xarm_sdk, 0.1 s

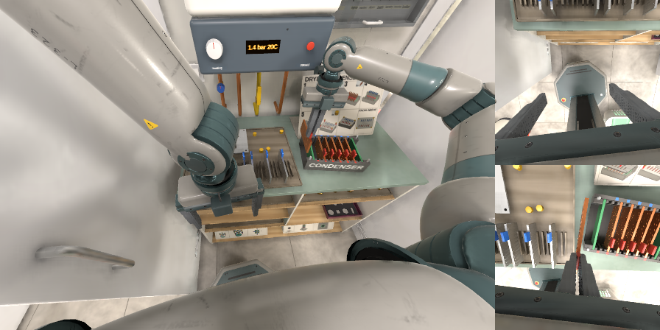R 541 -361 200, -7 3 -100, -26 -96 -1, 6. L 280 -3 233, 0 0 -100, 0 -100 0, 128. Camera 127 -20 634, 59 -13 -80, -22 -97 0
right.set_servo_cartesian([541.1, -360.9, 200.3, -179.5, 4.4, -15.3])
right.set_gripper_position(40)
left.set_servo_cartesian([280.2, -2.9, 232.6, -179.9, 0.1, 0.0])
left.set_gripper_position(850)

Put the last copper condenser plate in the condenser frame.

right.set_servo_cartesian([539.8, -423.8, 186.0, -180.0, 4.6, -15.8])
right.set_gripper_position(0)
left.set_servo_cartesian([280.3, -2.5, 232.7, -179.9, 0.1, 0.1])
